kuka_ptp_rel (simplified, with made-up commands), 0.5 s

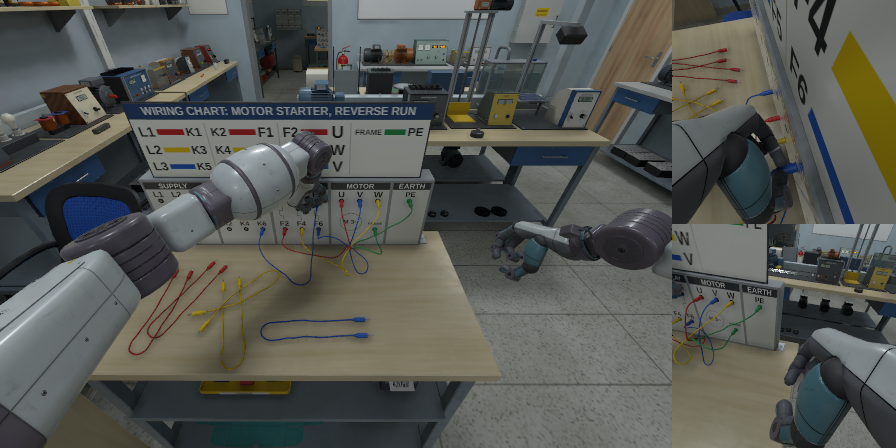R joints 85 82 -85 112 -105 34 -133, 639 -391 1020, 3 42 -91, 100 -8 0, 12, tips 24 35 133, 26 81 135, 8 54 93. L joints 86 18 -70 63 52 -87 146, 929 59 994, 38 -48 -79, 5 -84 53, 0, tips 22 -44 133, 27 -69 136, 9 -56 78. Torso joints 531. Base. Head 0 38. Camera 158 0 1520, 79 0 -61, 0 -100 0

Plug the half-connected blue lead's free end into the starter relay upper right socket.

R: PTP_REL {A1 0.00, A2 0.25, A3 0.02, A4 0.27, A5 -0.06, A6 -0.08, A7 0.06}
R: GRIP(12.7)
L: PTP_REL {A1 -0.45, A2 0.70, A3 0.21, A4 2.02, A5 -0.25, A6 -0.70, A7 0.80}
SET_base({forward 0.4, left 0.1, turn_left -0.01})
